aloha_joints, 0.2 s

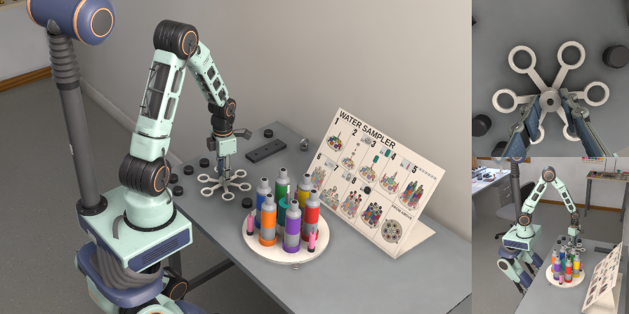R joints -23 25 -5 128 4 27 32, 388 118 43, 1 0 -100, -31 -95 0, 32. Torso joints 292. Base. Camera -561 -1100 1264, 51 62 -59, 77 -64 0
[-0.399, 0.440, -0.089, 2.227, 0.077, 0.471, 0.564, 0.24, 0.292, 0.000, 0.000, 0.000]

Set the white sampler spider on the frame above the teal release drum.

[-0.400, 0.329, -0.107, 2.217, 0.057, 0.592, 0.569, 0.00, 0.292, 0.000, 0.000, 0.000]
